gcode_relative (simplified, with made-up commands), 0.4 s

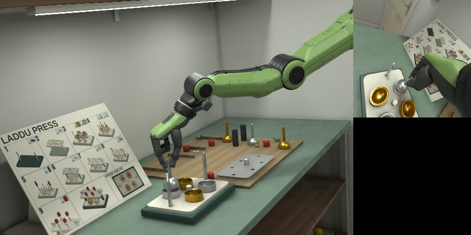R 736 -400 127, 2 -1 -100, 87 -48 2, 0, tips 16 37 124, 17 56 126, 6 45 63, -10 44 55. Base. Camera 1523 612 521, -62 -76 -21, -76 65 -10

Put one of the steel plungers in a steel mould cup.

G91 G1 X0.3 Y-0.1 Z-7.8 A-0.3 B-0.5 C-0.1 S0.0
